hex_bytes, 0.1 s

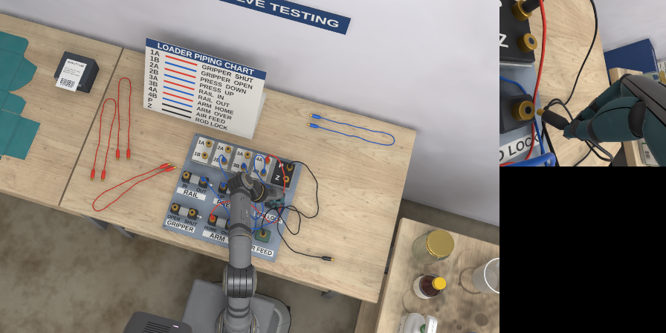R 113 1852 425, 8 94 -32, 97 0 24, 0, tips 16 36 106, 14 48 107, 6 37 55. Base. Camera 1957, 2 96 29, 100 -2 0

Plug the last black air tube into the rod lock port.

80C7F77F6800800800FFF8008008008008008008007FF819800800800
